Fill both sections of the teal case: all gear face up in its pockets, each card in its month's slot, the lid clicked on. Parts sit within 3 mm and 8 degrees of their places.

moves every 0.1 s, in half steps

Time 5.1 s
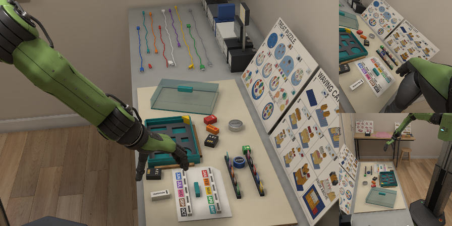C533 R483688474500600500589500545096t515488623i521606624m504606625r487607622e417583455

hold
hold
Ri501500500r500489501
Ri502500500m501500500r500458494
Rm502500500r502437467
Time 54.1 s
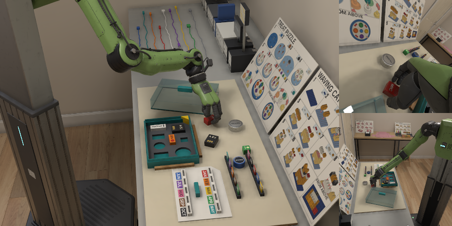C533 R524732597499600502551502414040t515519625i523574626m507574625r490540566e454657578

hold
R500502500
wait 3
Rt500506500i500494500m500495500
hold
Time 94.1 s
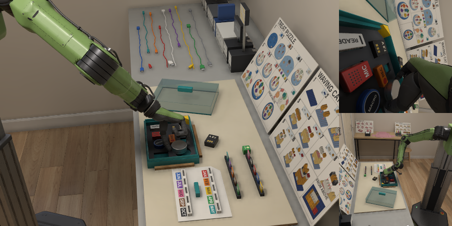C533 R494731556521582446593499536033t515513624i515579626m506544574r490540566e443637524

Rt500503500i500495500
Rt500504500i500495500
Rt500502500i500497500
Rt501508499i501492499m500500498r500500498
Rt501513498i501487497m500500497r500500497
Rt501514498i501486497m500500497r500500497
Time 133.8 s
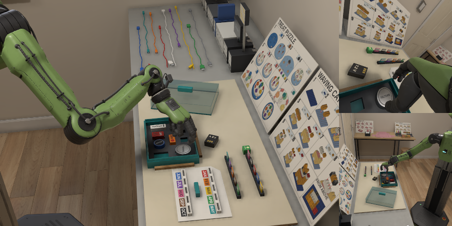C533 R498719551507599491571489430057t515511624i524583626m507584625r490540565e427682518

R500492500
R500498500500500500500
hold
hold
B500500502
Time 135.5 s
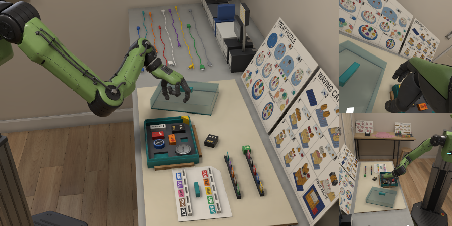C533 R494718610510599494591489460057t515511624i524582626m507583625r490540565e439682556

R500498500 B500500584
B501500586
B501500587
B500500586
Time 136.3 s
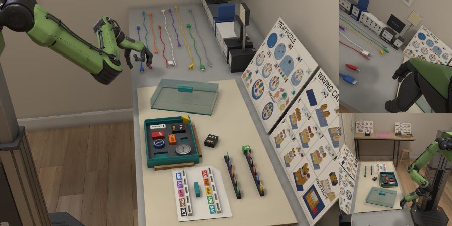C533 R452718683511599500599489511057t515511624i524582626m507583625r490540565e432682607

B500500574
B500500569
B500500562
B500500556
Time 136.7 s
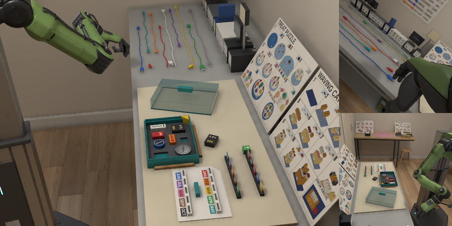C533 R426718704511599502595489530057t515511624i524582626m507583625r490540565e423682626

B500500550
B500500543
R502500499 B500500535
B500500526
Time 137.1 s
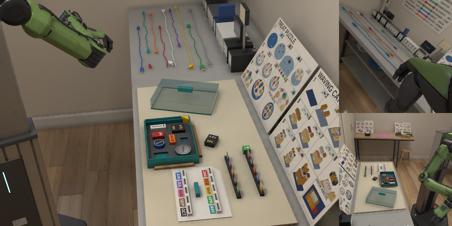C533 R408718715511599503590489542057t515511624i524582626m507583625r490540565e414682637

B500500517
R502500499500502500500 B500500509
B498500503
B492500500
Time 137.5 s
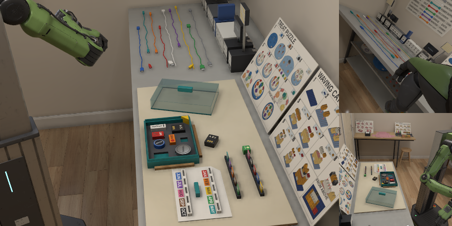C533 R403718717511599504589489545057t515511624i524582626m507583625r490540565e412682639

B484500499
B475500499
B466500499
B458500499
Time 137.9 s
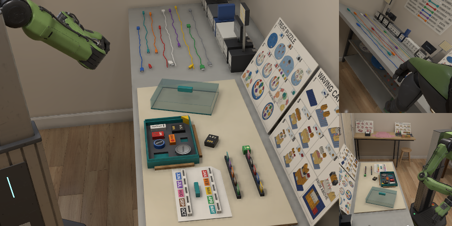C533 R407718709511599504589489545057t515511624i524582626m507583625r490540565e416682631

B452500499
B446500500
B440500500
B435500500
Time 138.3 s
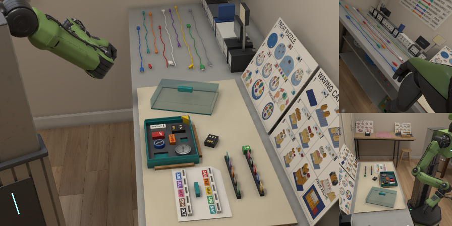C533 R417718689511599504589489545057t515511624i524582626m507583625r490540565e426682611

B431500500
B429500500
B427500501
B427500501
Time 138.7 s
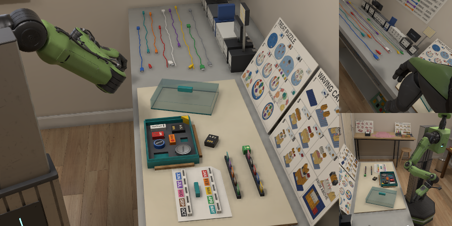C533 R431718662511599504589489545057t515511624i524582626m507583625r490540565e440682584

B426500501
B428500500
B430500500
B434500500
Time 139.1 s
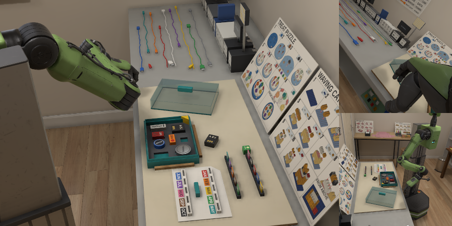C533 R444718635511599504589489545057t515511624i524582626m507583625r490540565e454682558

B438500500
B443500500
B450500500
B457500501
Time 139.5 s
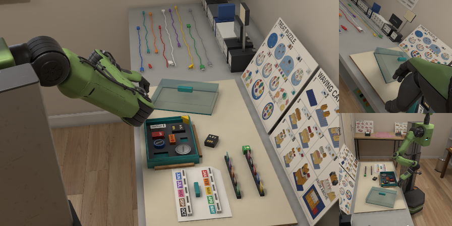C533 R456718613511599504589489545057t515511624i524582626m507583625r490540565e465682536

B464500501
B471500500
B479500500
B488500500
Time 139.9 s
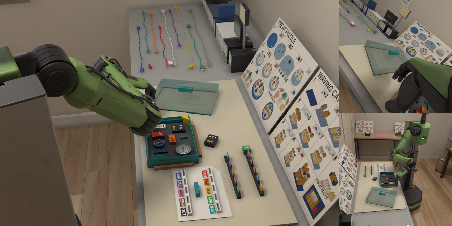C533 R461718603511599504589489545057t515511624i524582626m507583625r490540565e470682525

B496500498
B500500491
B501500478
R502500499 B500500463
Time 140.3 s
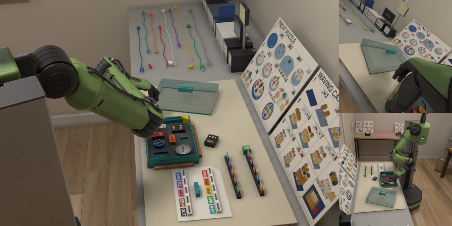C533 R465718600511599503590489543057t515511624i524582626m507583625r490540565e473682522

B500500450
R502500496 B500500440
B500500433
R500500500 B500500427
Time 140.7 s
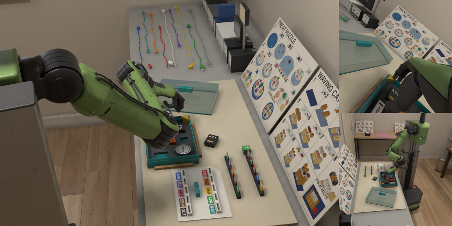C533 R489718585512599502596488527057t515511624i524582626m507583625r490540565e483682507

B500500423
B500500421
B500500423
B500500428
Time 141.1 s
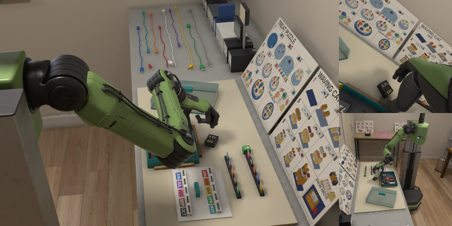C533 R517718561512599499599488505057t515511624i524582626m507583625r490540565e494682486

B500500434
B500500443
B500500454
B500500467
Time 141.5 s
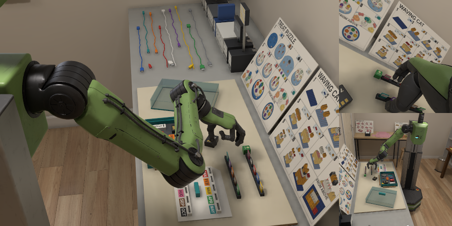C533 R532718540511599497599488489057t515511624i524582626m507583625r490540565e498682469

R499498502 B500500479
hold
R497500503
R497500501
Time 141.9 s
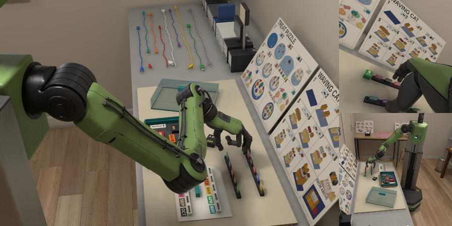C533 R537718533511599497598489484057t515511624i524582626m507583625r490540565e498682465

hold
hold
hold
R500494500
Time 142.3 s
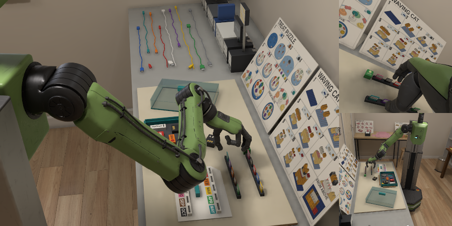C533 R536718533511599497598489484057t515511624i524582626m507583625r490540565e498682465

R500484500e500484500
R499476502e500476500
R500480500e498478499
R498494499
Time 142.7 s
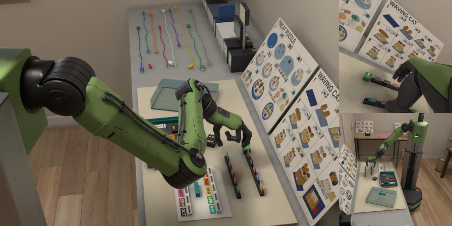C533 R536714533511599497598489484057t515511624i524582626m507583625r490540565e498678465

hold
hold
hold
hold
R522518525498492504500t500508500i500493500m500493500
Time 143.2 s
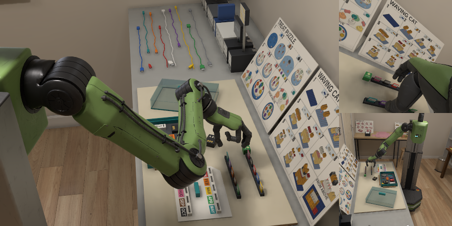C533 R536714533511599497598489484057t515511624i524582626m507583625r490540565e498678465

R544538550499484508500t500502500i500499500m500499500
R553552564499478508500t500507500i500497500m500497500r500500499
R553552564501476507500t500504500i500494500m500495500r500500501
R544542554502478505500i500495500m500495500r500500501
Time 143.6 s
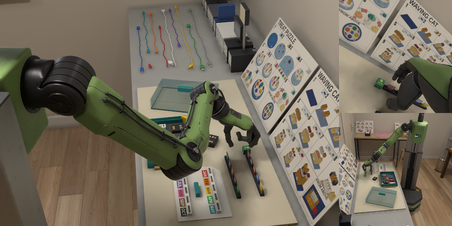C533 R546724545505600497600495498045t515518624i524577626m506578625r490540565e496679475

R533530540501482503500t500503500i500495500m500495500
R519518526502488501500m500499500
R510508513t500508499i500495499m500496499r500500498
Rt499500500i500498500m500499500r500500499
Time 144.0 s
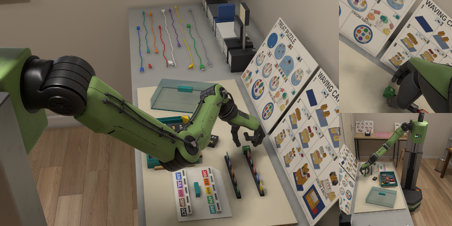C533 R551728551504600498600496507035t516522624i524571625m506573625r490540566e495678481

R500500500500500500500t500505499i500497499m500496499r500500499
Rt500498500i500502500m500500501r500500501
Ri500502500
R500500500
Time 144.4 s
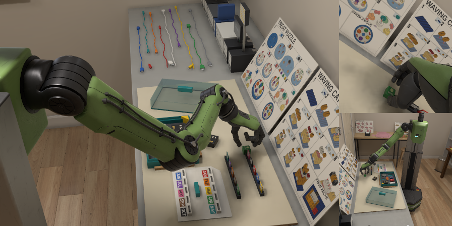C533 R551728551504600498600496507034t515523624i524571625m506572626r490540566e495678481

R501508498502502501500
R499516497501504503500
R499520497501504503500
R500516500
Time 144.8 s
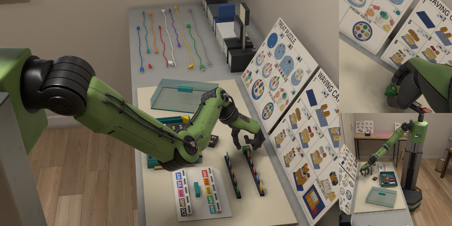C533 R551731551502600499600498505035t515522624i524572625m506572626r490540566e494679482

R500512500502500501500
R500508500
hold
hold
R497500501
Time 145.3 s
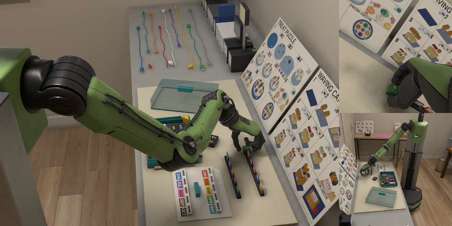C533 R551733551502600499600498505035t515522624i524572625m506572626r490540566e494679482

hold
hold
hold
Rt500504500i500496500m500494499
hold
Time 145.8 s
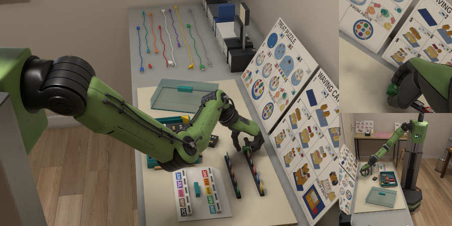C533 R551733551502600499600498505030t515524624i524570625m506569625r490540566e494679482

Ri500495500m500494500
Rt500503500i500495500m500495500
Ri500495500m500495500
Rt500503500i500495500m500495500
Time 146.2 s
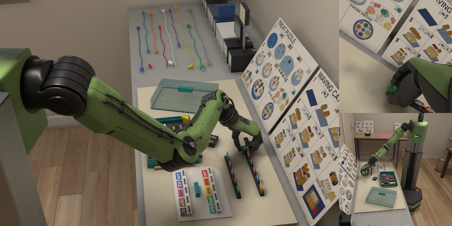C533 R551733551502600499600498505022t515526624i524564625m507563625r490540566e494679482

Rt500498500i500495500m499500500
R500500500t500504499i499499499m500498499
Rt501511498i499497499m500496498r500500497
Rt501516496i499496498m500494497
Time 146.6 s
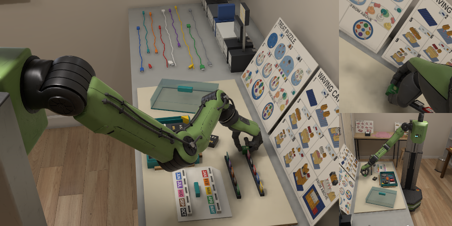C533 R551733551502600499600498505020t515528624i523563625m506562625r490540564e494679482

Rt501513496i499494498r500500497
Rt501513497i499493498m499492497r500500497
hold
Rr500500497
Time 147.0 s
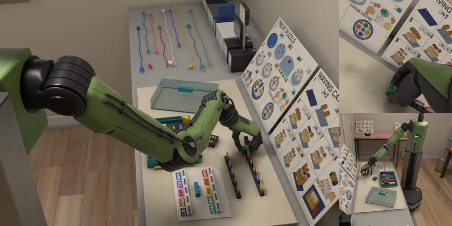C533 R551733551502600499600498505019t516528624i523563625m506562625r490540561e494679482

hold
R500494500t501514496r500501497
R500482500e499482502
R500466500e499464502
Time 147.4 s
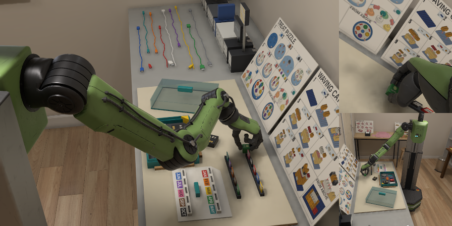C533 R551730551502600499600498505019t516528624i523563625m506562625r490541557e494678482

R500454500r500501499e499454502
R498458499e499456502
R500470500e499468502
R500488500t500514496r500501499e499486502
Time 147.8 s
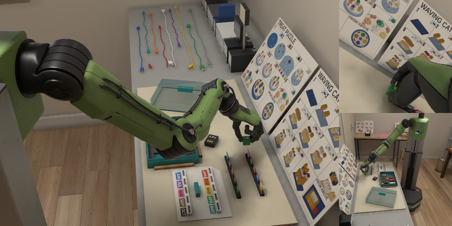C533 R551723551502600499600498505019t516528624i523563625m506562625r490542557e494669482

hold
hold
hold
R503494493506490492500
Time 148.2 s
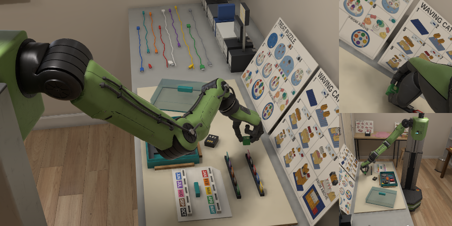C533 R551723551502600500600498506019t515528624i523563625m506562625r490543556e494669482

R507492484510478482500
R507492475513472480500
R503492473512470481500
R497496472509470484500
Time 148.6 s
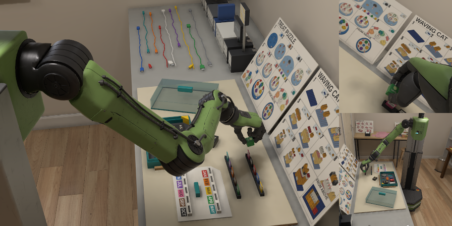C533 R553721546516598510595482525019t515528624i523563625m506562625r490543556e497669467

R493500471508468486500
R489500469507468488500
R487500466504466491500
R485500465501466492500
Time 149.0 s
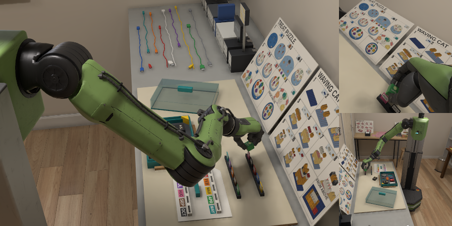C533 R551721541520596517587474543019t515528624i523563625m506562625r490543556e502663451

R485500465501464494500
R483500464499464497500
R480500465496464498500
R478500464494464499500
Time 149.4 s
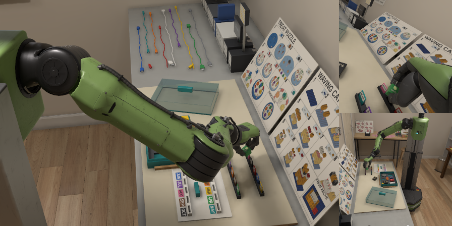C533 R547721533518596521569472567019t515528624i523563625m506562625r490543556e509651441

R478500464491464500500
R480500465489466504500
R481500468487468505500
R480498472485468504500
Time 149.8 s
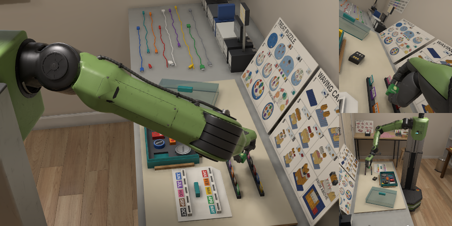C533 R543721526511598517551480584019t515528624i523563625m506562625r490543556e515636439

R479500473484468506500
R479500473482468507500
R480500476482470507500
R482500481484476506500
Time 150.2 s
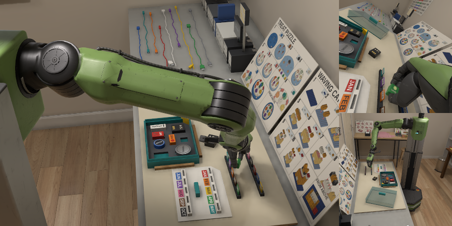C533 R538721520503600506532493595019t515528624i523563625m506562625r490543556e521622445

R487502485487482505500
R493500491492490503500
R497500497497496501500m500494498
hold
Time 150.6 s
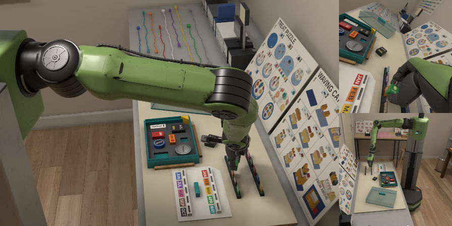C533 R536721519501600502525498597019t515528624i523563625m506562625r490543556e522617449

hold
hold
B500500504
B500500515
B500500532
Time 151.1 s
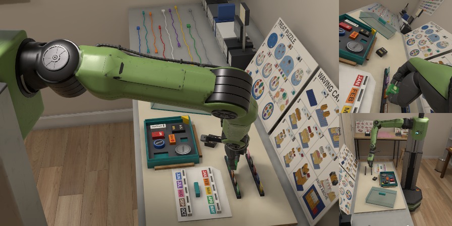C533 R536721520501600502524498597019t515528624i523563625m506562625r490543556e522617450

R498498504 B500500549
B500500562
R496498503498498499500 B500500569
R497500501 B500500571
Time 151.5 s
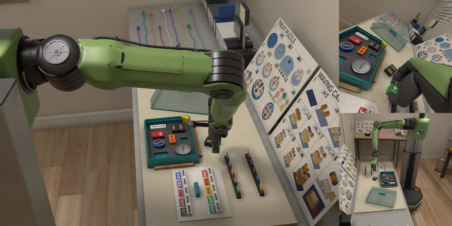C533 R522721543501600502507498600019t515528624i523563625m506562625r490543556e521617472

B500500568
B500500561
B500500549
B500500534
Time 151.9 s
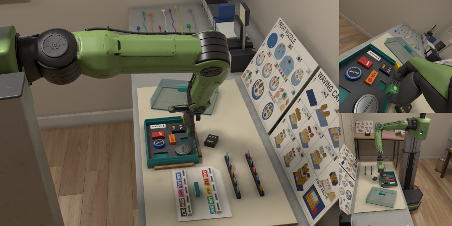C533 R503721565501600502489498599019t515528624i523563625m506562625r490543556e515617495

R501500499 B500500518
hold
R503502497501502501500
hold
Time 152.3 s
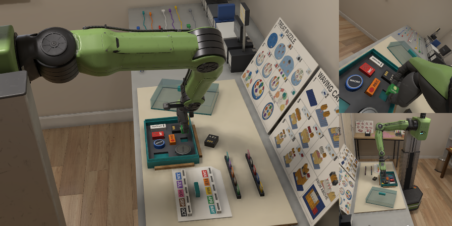C533 R500721568500600502486498599019t515528624i523563625m506562625r490543556e514617498

R500500500500500500500
hold
hold
R496496501
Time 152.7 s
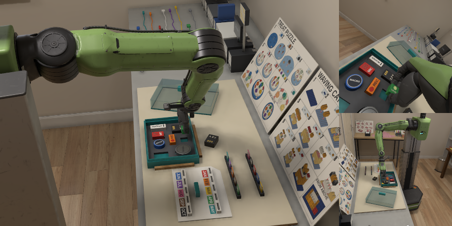C533 R500721568500600502486498599019t515528624i523563625m506562625r490543556e514617498

R493494504
R493496504
hold
hold
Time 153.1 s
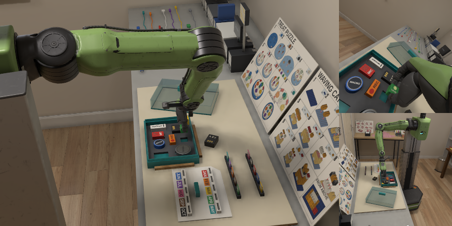C533 R499721568500600502487498599019t515528624i523563625m506562625r490543556e514617499

hold
hold
R500510500e500510500
R500526500e500526500
R500542500e500542497
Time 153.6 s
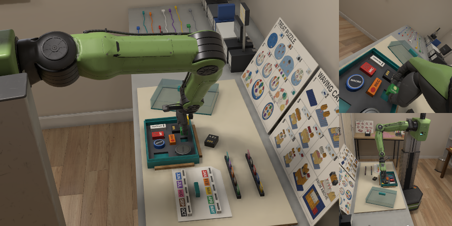C533 R499724568500600502486498599019t515528624i523563625m506562625r490543556e514619499

R499548501e501546499
R499542501e500542503
R499528501e500528503
Rt502514496m500492497
